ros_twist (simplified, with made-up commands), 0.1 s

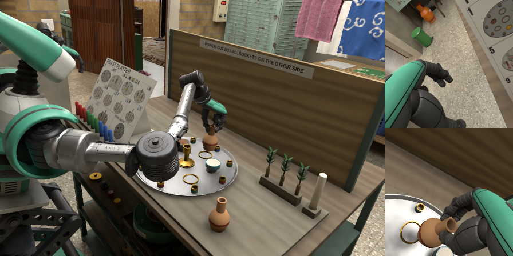R 631 -284 149, 0 -1 -100, 97 -25 0, 14, tips 15 33 124, 24 62 125, 5 63 125, -10 43 56, -22 42 51. L 410 456 203, -1 0 -100, -98 -17 1, 67, tips 15 -6 125, 24 -88 126, 6 -88 125, -10 -40 66, -22 -39 60. Base. Camera -71 -927 620, 61 65 -45, 75 -66 7

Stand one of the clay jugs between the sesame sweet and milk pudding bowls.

right_twist: {linear: {x: 0.021, y: 0.065, z: -0.090}, angular: {x: 0.01, y: -0.01, z: 0.05}}
right_gripper: {position: 0.000}
right_thumb: {thumb_x: 0.000, thumb_y: 0.000, thumb_z: 0.000}
right_index: {index_x: 0.000, index_y: 0.000, index_z: 0.000}
right_middle: {middle_x: 0.000, middle_y: 0.000, middle_z: 0.000}
right_ring: {ring_x: 0.000, ring_y: 0.000, ring_z: 0.000}
right_little: {little_x: 0.000, little_y: 0.000, little_z: 0.000}
left_twist: {linear: {x: 0.000, y: 0.000, z: 0.000}, angular: {x: 0.00, y: 0.00, z: 0.00}}
left_gripper: {position: 0.067}
left_thumb: {thumb_x: 0.000, thumb_y: 0.000, thumb_z: 0.000}
left_index: {index_x: 0.000, index_y: 0.000, index_z: 0.000}
left_middle: {middle_x: 0.000, middle_y: 0.000, middle_z: 0.000}
left_ring: {ring_x: 0.000, ring_y: 0.000, ring_z: 0.000}
left_little: {little_x: 0.000, little_y: 0.000, little_z: 0.000}
cmd_vel: {linear: {x: 0.000, y: 0.000}, angular: {z: 0.00}}
